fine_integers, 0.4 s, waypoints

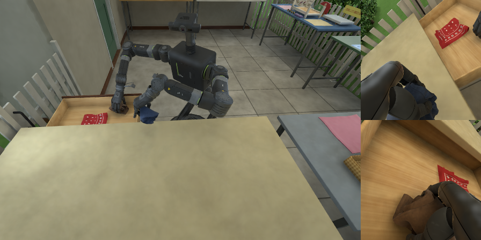R 487 -313 26, 0 0 -100, 92 40 0, 68, tips 15 5 124, 21 88 126, 4 88 125, -12 89 121, -28 91 109. L 549 45 256, 0 0 -100, -75 67 0, 8, tips 18 -28 124, 21 -51 125, 4 -51 126, -13 -49 122, -28 -90 109. Base. Camera 943 624 902, -54 -43 -72, -64 77 2
48699,-31339,2600,-17249,-26240,-24,6774,1529,549,12382,2076,8834,12588,437,8812,12494,-1241,8881,12125,-2782,9078,10860,54900,4478,25625,-12822,28645,-60,841,1774,-2783,12394,2068,-5100,12519,442,-5148,12551,-1305,-4881,12229,-2802,-9038,10884,0,0,0

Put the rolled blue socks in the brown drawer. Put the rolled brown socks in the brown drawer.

48583,-31322,7128,-17254,-26246,-32,6786,1498,468,12450,2079,8837,12585,423,8774,12484,-1235,8851,12164,-2770,9075,10861,54821,5798,25604,-13028,28562,-28,42,1619,-3948,12098,2019,-4474,12278,387,-4872,12436,-1257,-4664,12130,-2750,-9052,10892,-3,-1,-5
